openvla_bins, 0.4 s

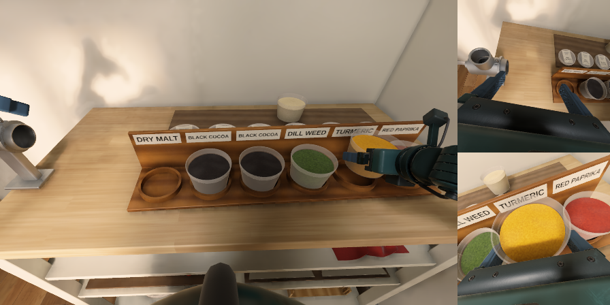R 346 12 482, 8 -6 100, 100 6 -7, 100. L -395 -74 322, 8 7 99, 99 7 -8, 110. Base. Head -2 41. Camera 1246, 0 -75 -66

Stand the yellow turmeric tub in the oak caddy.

128 145 157 128 128 128 209 128 128 128 128 128 128 255 128 128 128 128 128
